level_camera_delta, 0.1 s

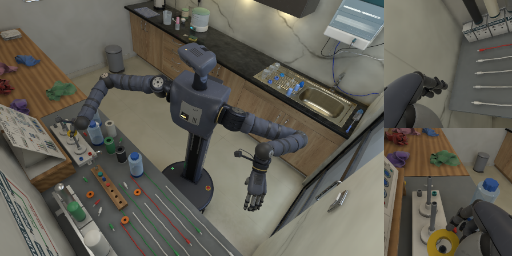R -604 1021 829, -44 89 -12, -26 0 97, 31, tips 16 15 125, 15 78 125, 6 45 63, -10 43 56, -22 41 51. L 335 868 412, 0 100 0, 16 0 99, 96, tips 15 12 123, 21 -106 124, 4 -106 125, -13 -107 122, -28 -104 102. Base. Camera 2079, 8 74 67, 99 -11 0

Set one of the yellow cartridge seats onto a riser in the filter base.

R500503500500500500485t501512499i501489498m500500500r500499500l501499501 L500500500 B500500500
